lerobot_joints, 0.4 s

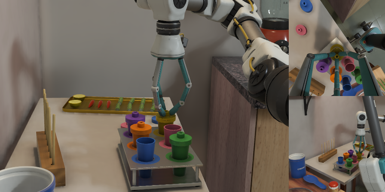R joints 49 111 -6 128 -60 97 108, 349 -344 917, 0 0 -100, -26 97 0, 14, tips 0 -12 199, 12 7 199, -12 7 199. Torso joints 131. Camera 657 807 1301, -20 -94 -28, -98 21 1
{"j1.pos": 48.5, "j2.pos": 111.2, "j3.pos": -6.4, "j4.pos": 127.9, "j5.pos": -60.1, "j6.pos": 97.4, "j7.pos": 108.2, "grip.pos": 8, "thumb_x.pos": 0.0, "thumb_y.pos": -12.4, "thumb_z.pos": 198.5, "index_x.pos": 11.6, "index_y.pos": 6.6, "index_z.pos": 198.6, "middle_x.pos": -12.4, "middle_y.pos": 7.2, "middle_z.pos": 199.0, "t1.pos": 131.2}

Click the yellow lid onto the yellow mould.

{"j1.pos": 48.6, "j2.pos": 111.0, "j3.pos": -6.7, "j4.pos": 128.1, "j5.pos": -60.4, "j6.pos": 97.3, "j7.pos": 108.2, "grip.pos": 13, "thumb_x.pos": 0.0, "thumb_y.pos": -17.0, "thumb_z.pos": 198.5, "index_x.pos": 16.3, "index_y.pos": 9.7, "index_z.pos": 198.4, "middle_x.pos": -16.4, "middle_y.pos": 10.0, "middle_z.pos": 199.0, "t1.pos": 131.1}
